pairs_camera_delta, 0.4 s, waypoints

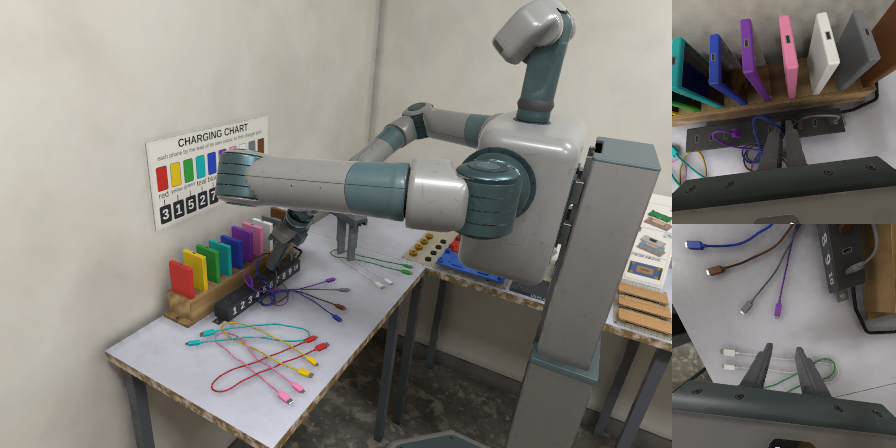R 31 92 1421, -5 91 41, -57 -36 74, 42. L -185 116 1325, -44 70 56, 50 -33 80, 7. Base. Camera 733, 6 -91 -41

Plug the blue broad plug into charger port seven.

R: position x=+0 y=+0 z=+0 | L: position x=-4 y=+4 z=+4 rotation rx=-3.9 ry=+2.6 rz=-6.2 grip=-7 | base forward=+0 left=+0 turn_left=+0.0
